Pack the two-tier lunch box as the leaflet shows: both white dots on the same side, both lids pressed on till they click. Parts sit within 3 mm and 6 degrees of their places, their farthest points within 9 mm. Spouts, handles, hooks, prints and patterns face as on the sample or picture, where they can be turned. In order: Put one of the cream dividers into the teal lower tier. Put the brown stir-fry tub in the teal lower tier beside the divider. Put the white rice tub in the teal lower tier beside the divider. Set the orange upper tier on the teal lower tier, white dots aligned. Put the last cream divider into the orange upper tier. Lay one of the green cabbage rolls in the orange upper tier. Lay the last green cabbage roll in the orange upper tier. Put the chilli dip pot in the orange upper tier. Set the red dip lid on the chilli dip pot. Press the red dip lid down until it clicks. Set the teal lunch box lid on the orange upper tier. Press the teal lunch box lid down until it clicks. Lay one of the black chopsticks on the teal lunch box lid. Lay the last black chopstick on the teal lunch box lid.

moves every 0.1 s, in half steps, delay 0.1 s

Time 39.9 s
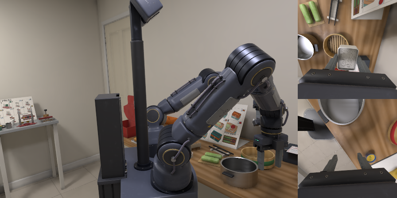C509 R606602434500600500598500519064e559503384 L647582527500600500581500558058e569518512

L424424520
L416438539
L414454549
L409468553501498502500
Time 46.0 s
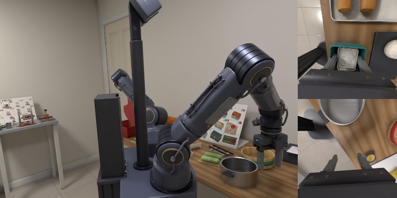C509 R605602434500600500598500519064e560503385 L502633579500600499582500557064e452516563

L500482500
L497466500e496478470
L496452498e496468457
L497438497e496462447
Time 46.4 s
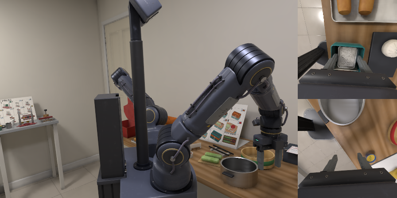C509 R605602434500600500598500519064e560503385 L502629579500600499582500557064e452513560

L499422498e493460434
L499414498e485470430
L499418498e477484436
L499432498
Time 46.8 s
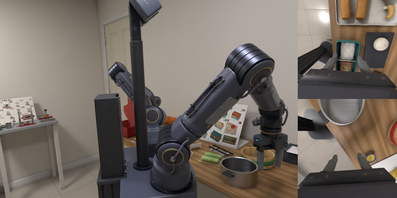C509 R605602434500600500598500519064e560503385 L501613579500600499582500557064e450505546

L500450500
L500472500
L498488501
hold
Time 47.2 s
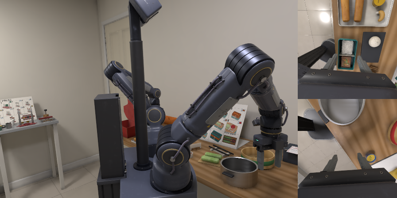C509 R605602434500600500598500519064e560503385 L502602579500600499583500556064e447504539

L499498498
hold
L499500498
B499501498
B494504493
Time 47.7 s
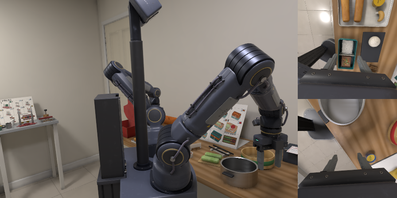C509 R605602434500600500598500519064e560503385 L502602579500600499582500557064e447504538

B487508485
B480512476
B474517468
B468522461
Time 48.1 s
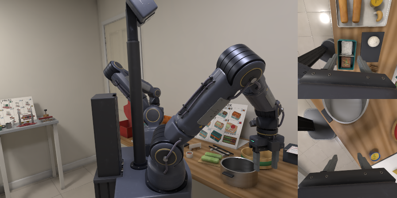C509 R599602431500600500599500515064e551503384 L501602581500600499585500553064e445505543

B462526454
B457528448
B453531442
B451535438
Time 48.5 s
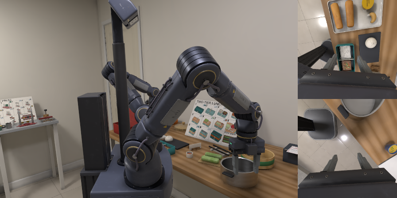C509 R576602426500600500600500501064e522503386 L500602587500600499591500541064e439505558

B448537435
B445539431
B442541428
B444540430
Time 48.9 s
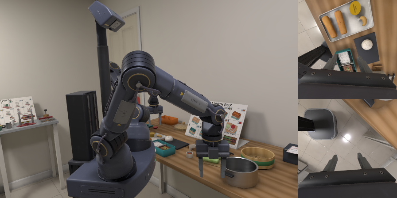C509 R543602424500600500598500481064e482503395 L501602597500600499598501521064e435504580

B442540428
B445538431
B446538432
B449536435
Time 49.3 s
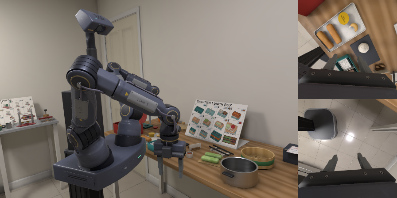C509 R507602429500600500592500461064e441503414 L503602607500600499600500500064e435504605

B451534440
B456530446
B460527451
B465523457
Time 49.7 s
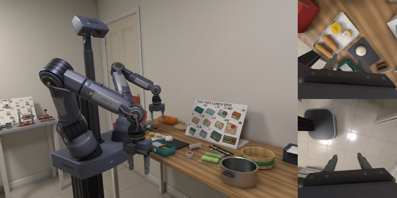C509 R478601440500600499583500444064e411503437 L507602616500600499598500482064e440504626

B471519464
B479514474
B484510481
B492505490
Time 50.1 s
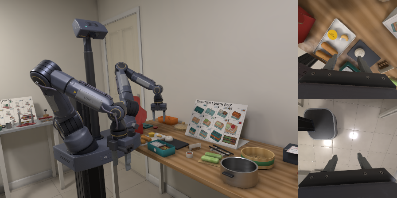C509 R461601449500600499576499435064e394503454 L510602620500600499596500471064e444504638

hold
hold
hold
hold
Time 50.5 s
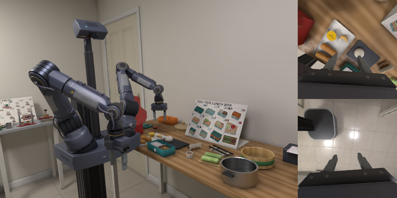C509 R459602450500600499575500434064e392503456 L511602621499600499595500469064e445504639

hold
L501500517501496502540
L506502536504492502540
L512506560505486503540
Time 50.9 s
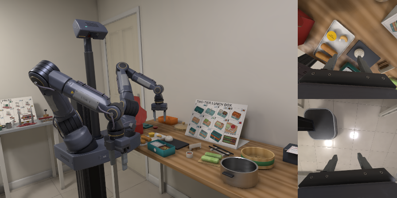C509 R459602450500600500575500434064e392503456 L511602622499600500595501470064e446504639

L515508580508480507540e527496502
L518508596511474507526e532500505
L520508605512472506500e536504510
L521508612514472504500e540510514
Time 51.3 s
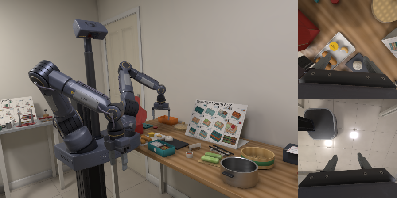C509 R459602450500600500575500434064e392503456 L514604638494600505599506485110e451504639

L522508611514474504500e540518521
L522508611514472504500e540526527
L522508613517472505500e539532530
L521510612517472505500
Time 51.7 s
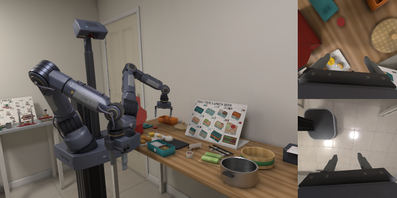C509 R459602450500600500575500434064e392503456 L519606663489599512599511506110e460508644

L522508611515472503500
L522508611516474500500
L522508611518474501500
L521508609518474501500
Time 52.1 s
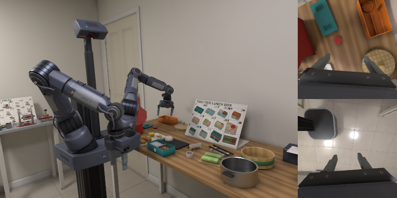C509 R459602450500600500575500434064e392503456 L524608687482596520595512528110e468517651

L522508611518474501500
L522508611517474499500
L524508609517474499500
L520508599517476499500
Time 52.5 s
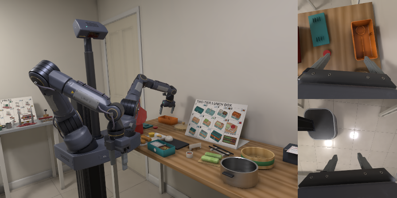C509 R459602450500600500575500434064e392503456 L529610712476593528587508548110e479531657

L517508589517480499500
L513504567514486499500
L507502543509490498500
L502500522
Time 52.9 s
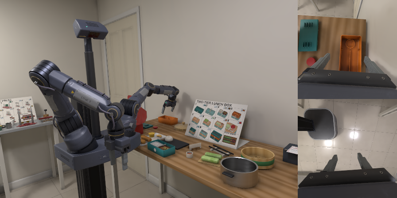C509 R459602450500600499575500434064e392503456 L533612731472590534579501561110e493547658

hold
hold
hold
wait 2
L497500497
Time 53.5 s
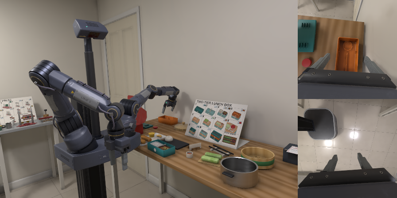C509 R459602450500600499575500434064e392503456 L534612733471589535578500563110e496551657

hold
hold
hold
L499510498
L500526500
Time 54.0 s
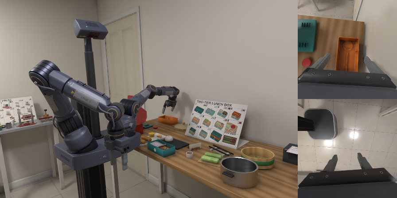C509 R459602450500600499575500434064e392503456 L534612733472589535578500563110e496551657

L500542500
L500550500
L502548499
L499544498
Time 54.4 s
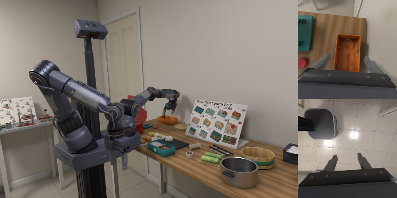C509 R459602450500600499575500434064e392503456 L534621733471589535577500563110e497556658

L497536500
L497528500
L499518498
L500508500
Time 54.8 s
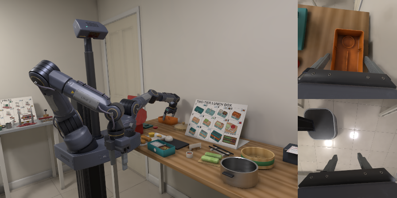C509 R459602450500600499575500434064e392503456 L534629733471589535578500563110e497561658

hold
hold
L497498500500500500484
hold
hold
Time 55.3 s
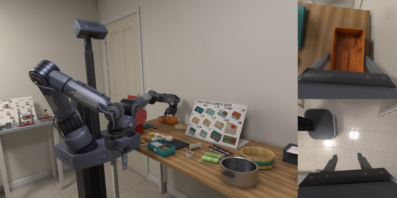C509 R459602450500600499575500434064e392503456 L535631733471589535578500563110e498562658

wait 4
L497498500500500500497
hold
hold
L497484497
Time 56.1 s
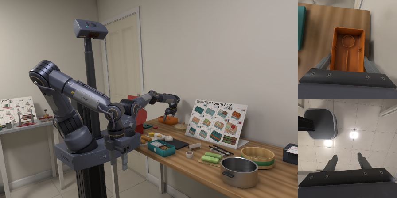C509 R459602450500600499575500434064e392503456 L535631733471589535578500563096e498562658

L497466497500502500497
L497446497500502500497
L497432493498506501497
L495434478493516503497
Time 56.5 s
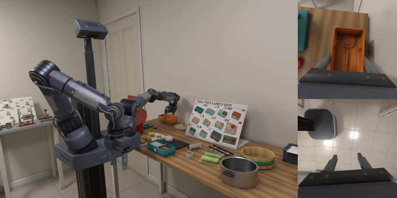C509 R459602450500600499575500434064e392503456 L535625733472589535578500562096e497557658

L492446465485526504497
L493458459481530505497
L495462458482530507497
L496464457484532505497
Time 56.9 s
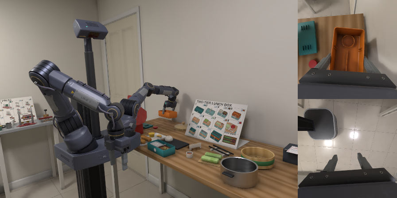C509 R459602450500600499575500434064e392503456 L534613727475592531588508547096e489545659

L493464457484532503497
L493464457484532503497
L495464458483532504497
L495464458484534503500
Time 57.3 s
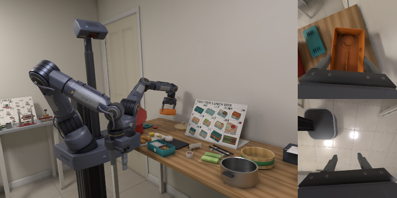C509 R459602450500600499575500434064e392503456 L533605717479594526596515523096e482535658

L495464458486534501500
L493462457486534501497
L493462457484532503497
L493464457486532501500
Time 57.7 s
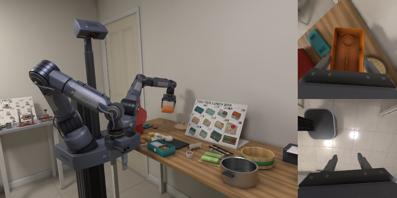C509 R459602450500600499575500434064e392503456 L532598708483597520598518496096e476528656

L495464458487534500500
L493464457487536500500
L495462455486534498497
L495462455486534498497
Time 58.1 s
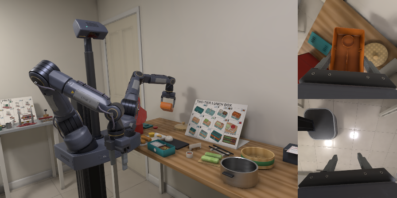C509 R459602450500600499575500434064e392503456 L532590699487598514594517469096e471522654

L495464458488534497497
L493464459488534497497
L493464457489534496497
L493464457489534496497
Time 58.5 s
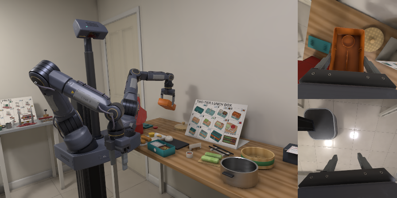C509 R459602450500600499575500434064e392503456 L531583689492599506582511444096e466517652

L493462457489534496500
L495464458489534496497
L495464458491536495500
L495464458491534495497
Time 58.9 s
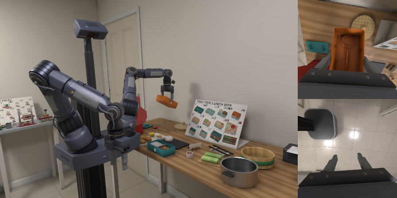C509 R459602450500600499575500434064e392503456 L530575680496600500565503424096e461513649

L493462457492534493497
L493462457491536492500
L493462457491536492500
L495464458491534492497
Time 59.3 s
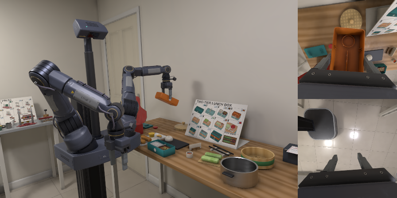C509 R459602450500600499575500434064e392503456 L529567671500600494542495409096e455511647

L495464458492534491500
L495464458492534491500
L493462457492536491500
L495464458494534489500e485512507
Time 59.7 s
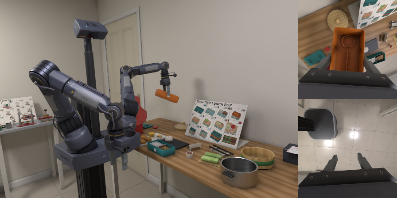C509 R459602450500600499575500434064e392503456 L529560662505599488516487402096e451511647

L495464458494534489497
L495462458494534489500
L493462457494534487500
L493464457494534487500
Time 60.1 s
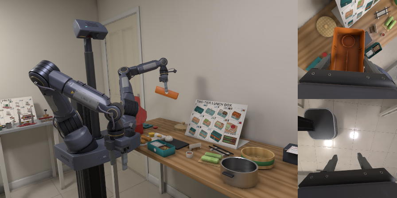C509 R459602450500600499575500434064e392503456 L528552652509598482488483402096e448513648

L493462457494534487500
L495462458496534485500
L495464458496532485497
L495464458496532485500e495496497
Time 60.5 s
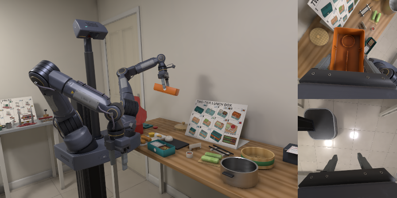C509 R459602450500600499575500434064e392503456 L527544643514596475462482409096e446515649

L495464458496534485500e494490492
L493462457497534484497e499498498
L495462458499532483497e502508506
L496464460499532483500e505512509
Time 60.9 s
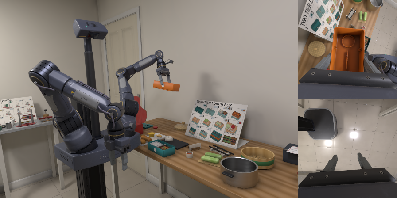C509 R459602450500600499575500434064e392503456 L526536634518593469438486423096e445515649

L495464458499532483500e508510509
L494468464499526486500
L495470471497522487500
L496476475498518488500
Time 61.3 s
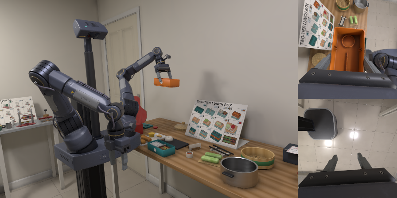C509 R459602450500600499575500434064e392503456 L525529625522591464421495439096e446517650

L496482483501514492500
L497490490499508496500
hold
hold
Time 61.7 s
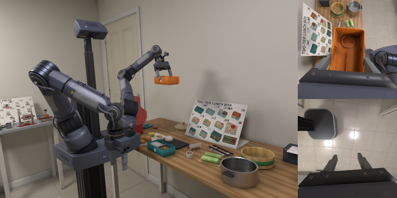C509 R459602450500600500575500434064e392503456 L525525621523589461415500448096e448517651

B500499501
B497491510
B492478523
B488468533
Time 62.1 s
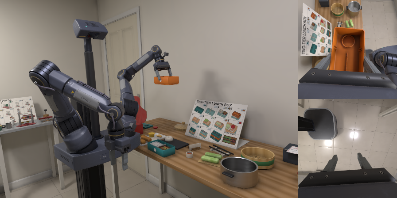C509 R460602450500600499576500435064e392503455 L524526622523589461415499447096e445517651

B488469533
B492480521
B497494509
B499503511
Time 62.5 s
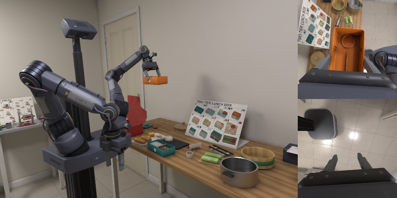C509 R455602448501600500581499442064e389503448 L504525625528589464420500440096e425518648

B498506521
B495507532
B493508542
B492510551
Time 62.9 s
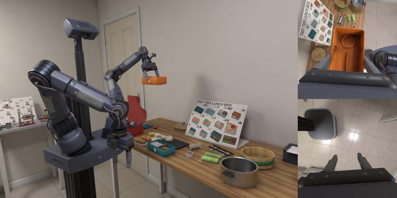C509 R463602455500600500585500447064e396503450 L502525634529589465424499435096e420517652

B491512560
B490513568
B489514573
B488515576
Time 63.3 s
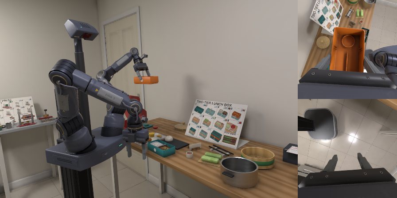C509 R479602474500600500593500462064e414503457 L486525657535589471436500423096e402517660

B488515578
B488515577
B488515575
B488515575
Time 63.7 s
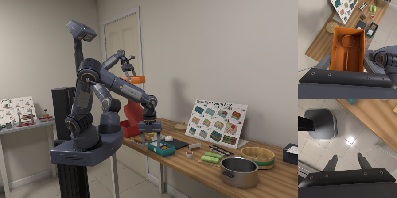C509 R495602503500600499599500485064e435503472 L458525682541589480456499410096e377517666

B489513570
B491512562
B492511557
B493509546
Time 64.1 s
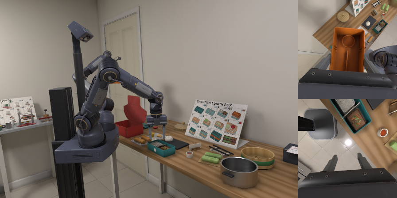C509 R503602532500600500600500507064e452503489 L429525700544589489477500403096e352517666

B494507537
B496506527
B498504516
hold
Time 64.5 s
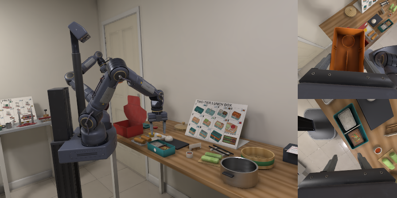C509 R505602549500600499598500518064e459503500 L411525706545589494488500401096e339517664

B501500502
B503502503
B504503505
B506505506
